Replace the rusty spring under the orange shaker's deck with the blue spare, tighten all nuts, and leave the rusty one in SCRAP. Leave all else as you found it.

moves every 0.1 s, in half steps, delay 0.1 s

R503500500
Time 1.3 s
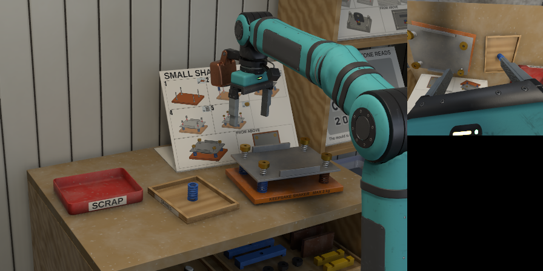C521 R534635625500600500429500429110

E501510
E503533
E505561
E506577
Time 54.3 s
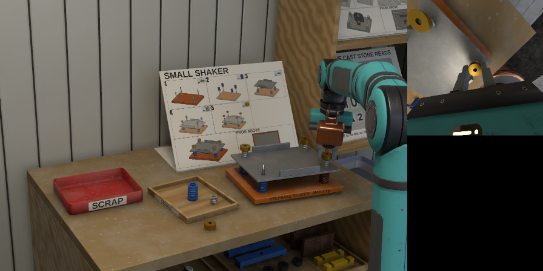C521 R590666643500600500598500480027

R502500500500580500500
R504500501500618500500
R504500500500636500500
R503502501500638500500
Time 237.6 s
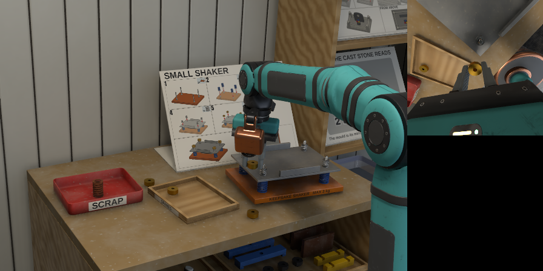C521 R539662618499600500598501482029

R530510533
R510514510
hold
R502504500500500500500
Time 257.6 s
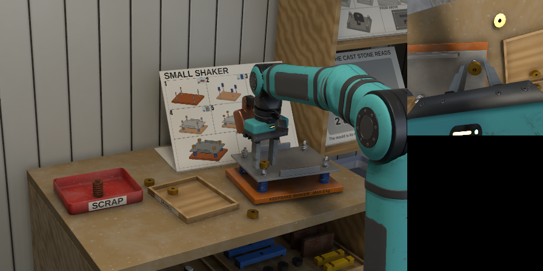C521 R545666626500600500421500439041

R503500500500362500500
R503500501500362500500
R504502501500362500500
R504500500500362500500
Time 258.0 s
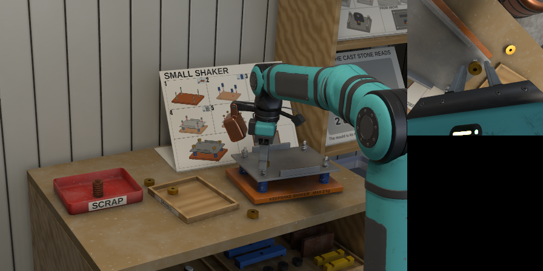C521 R545666626500600500490500400041

R502500498500362500500
R503500499499362502500
R503500499499362502500
R504502501500362500500
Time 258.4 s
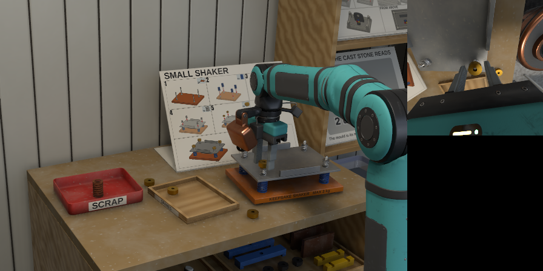C521 R545666626500600500566500424041

R503500500500362500500
R503500501500382500500
R502500501500424500500
R502502502500488500460
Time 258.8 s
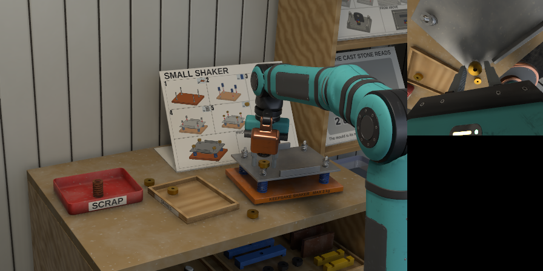C521 R545666626500600500600500494041

R502502500500556500500
R502500498500604500500
R502500500500630500500
R502500500500638500500
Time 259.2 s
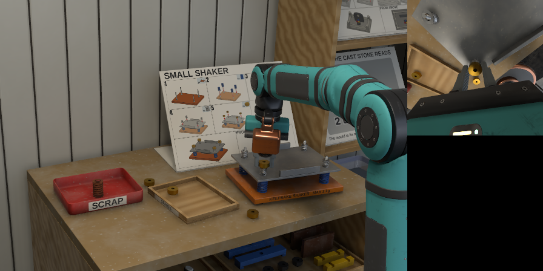C521 R545667626500600500598500481029

R502500499500640500500
R502500499500640500500
R501500499499640501500
R501500498499640502500
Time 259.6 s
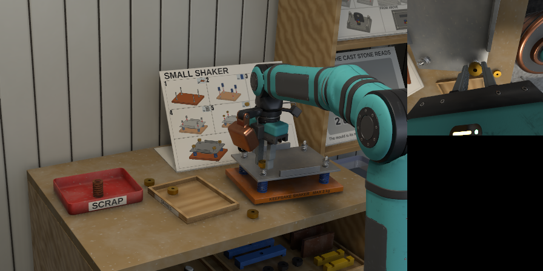C521 R545667626500600500554500416029

R502500501499640502500
R502500500500640502500
R502500500500640502500
R500500500500640502500
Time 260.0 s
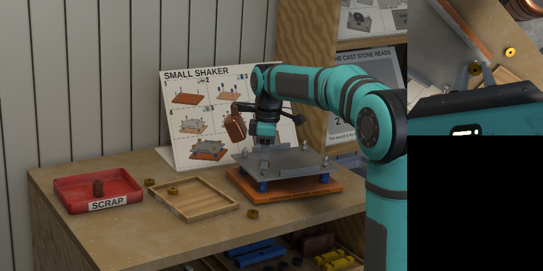C521 R545667626500600500475500403029

R500500500501638502500
R501500502500638500500
R502500501500638500500
R502500501500638500500
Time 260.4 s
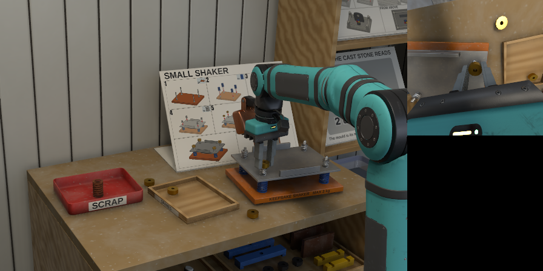C521 R545667626500600500412500452029

R502500501502638501500
R502500502502638500500
R502500502500640500500
R503500501500640500500
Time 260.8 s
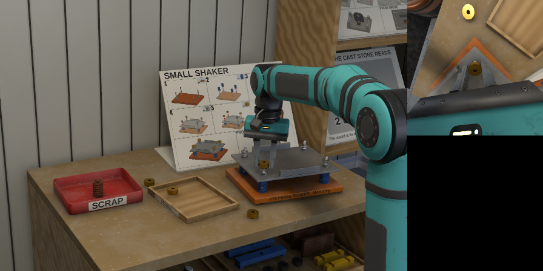C521 R545667626500600500405500530029

R503500501500638500500
R503500500500638500500
R503500500500638500500
R504500502500638500500
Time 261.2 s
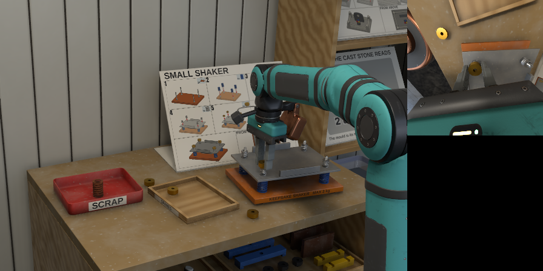C521 R545667626500600500457500590029

R504500501500638500500
R504500500500638500500
R504500499500640500500
R502500499500636500500
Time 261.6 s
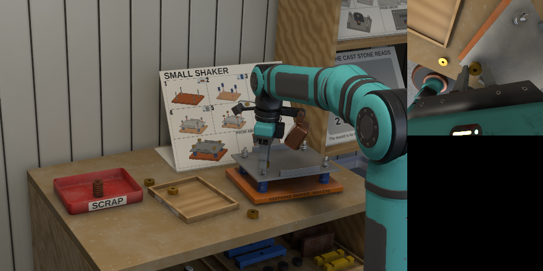C521 R545667626500600500536500593029

R503500501500602500500
R503500500500558500500
hold
hold
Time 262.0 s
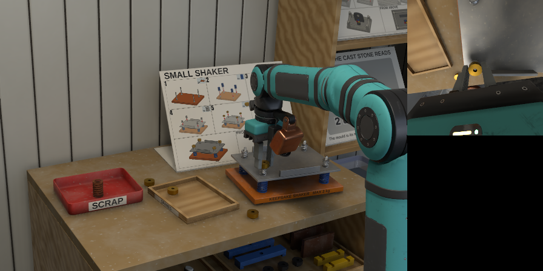C521 R545667626500600500585500553029

hold
R503500499500454500513
R503500499500410500500
R503500499500372500500
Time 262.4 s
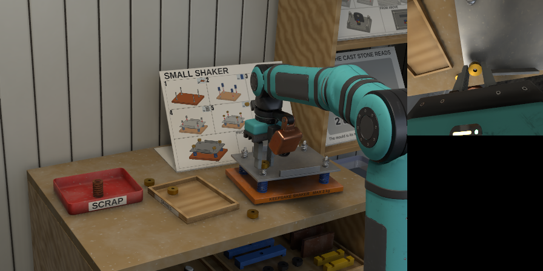C521 R545667626500600500584500555029

R503500500500364500500
R503500500500362500500
R503500501500362500500
R504502499500362500500
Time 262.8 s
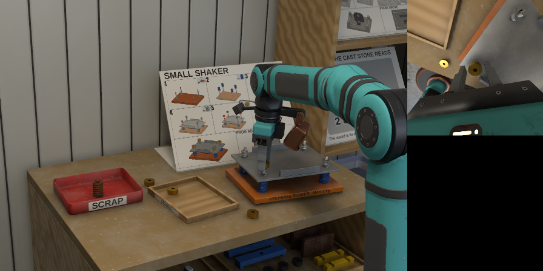C521 R545667626500600500522500597042

R504502500500362500500
R504500499502364500500
R503500499502364501500
R503500499502364501500
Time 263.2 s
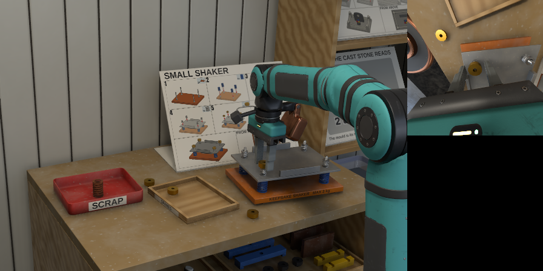C521 R545667626500600500445500583042

R503500500500362500500
R503500501500362500500
R503500501500362500500
R502500500500362500500
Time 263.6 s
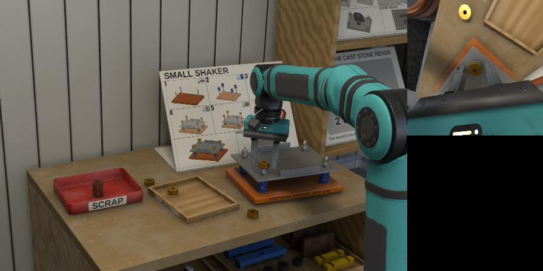C521 R545667626500600500402500518042

R502500500500362500500
R502500500500364502500
R504500500499364502500
R504500501499364502500
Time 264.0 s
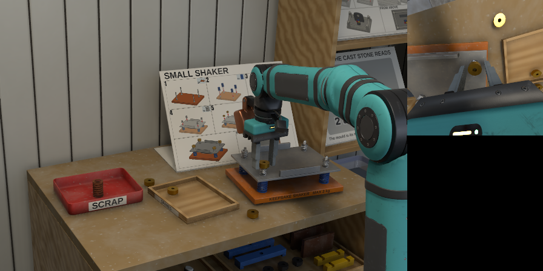C521 R545667626500600500420500441042

R503502500500362500500
R503502501500362500500
R502502499500362500500
R504500499500368500500
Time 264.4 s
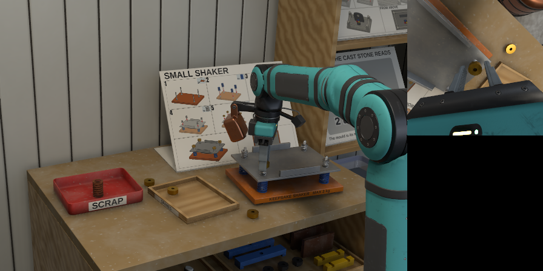C521 R545667626500600500487500401042

R504500500500404500500
R504500501500452500460
R502500501500524500500
R502500501500584500500
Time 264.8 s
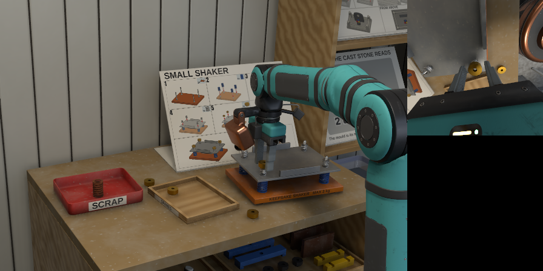C521 R545667626500600500547500412038

R502500501500624500500
R502500501499640502500
R502500500500644502500
R502500500500644500500
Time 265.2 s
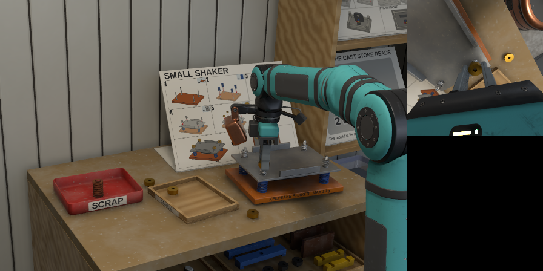C521 R545667626500600500492500400029

R502500499500642500500
R503500501500640500500
R503500500500642500500
R502500501500642500500
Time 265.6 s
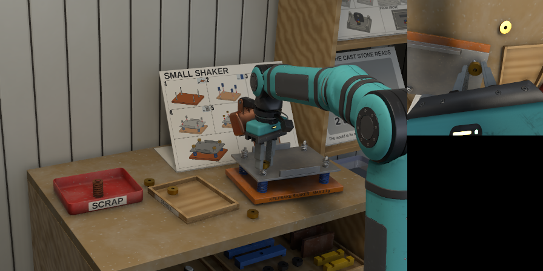C521 R545667626500600500420500440029

R502500501500642500500
R502500500500640500500
R502500500500640500500
R502500500500640500500
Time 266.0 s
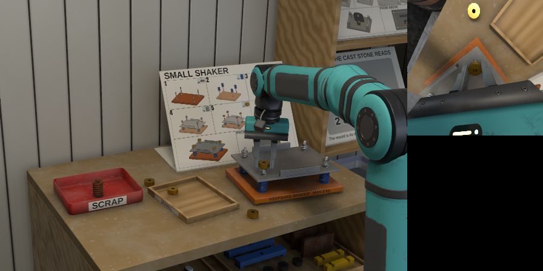C521 R545667626500600500402500519029

R503500501500630500500
R503500501500618500500
R503500500500608500500
R503500500500604500500
